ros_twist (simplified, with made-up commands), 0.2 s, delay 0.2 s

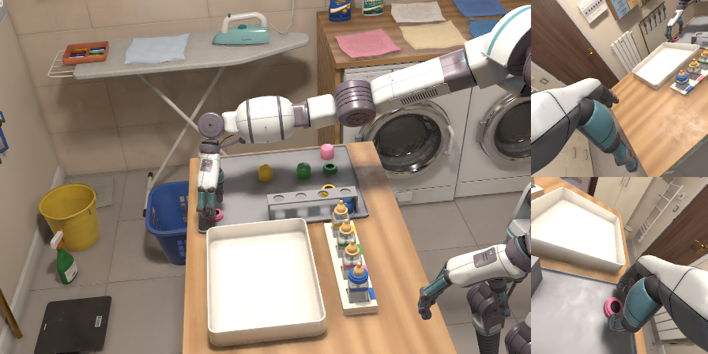R 848 -509 56, -2 2 -100, 63 78 0, 60, tips 21 18 153, 30 98 154, 6 98 154. L 600 353 352, 1 1 -100, -87 50 0, 119, tips 21 14 152, 30 -130 154, 6 -130 154. Base. Camera 1194 942 1268, -27 -75 -60, -92 38 -6

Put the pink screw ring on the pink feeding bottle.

right_twist: {linear: {x: 0.001, y: -0.001, z: -0.002}, angular: {x: 0.00, y: 0.00, z: 0.00}}
right_gripper: {position: 0.060}
right_thumb: {thumb_x: 0.000, thumb_y: 0.000, thumb_z: 0.000}
right_index: {index_x: 0.000, index_y: 0.000, index_z: 0.000}
right_middle: {middle_x: 0.000, middle_y: 0.000, middle_z: 0.000}
left_twist: {linear: {x: 0.000, y: 0.000, z: 0.000}, angular: {x: 0.00, y: 0.00, z: 0.00}}
left_gripper: {position: 0.119}
left_thumb: {thumb_x: 0.000, thumb_y: 0.000, thumb_z: 0.000}
left_index: {index_x: 0.000, index_y: 0.000, index_z: 0.000}
left_middle: {middle_x: 0.000, middle_y: 0.000, middle_z: 0.000}
cmd_vel: {linear: {x: 0.000, y: 0.000}, angular: {z: 0.00}}
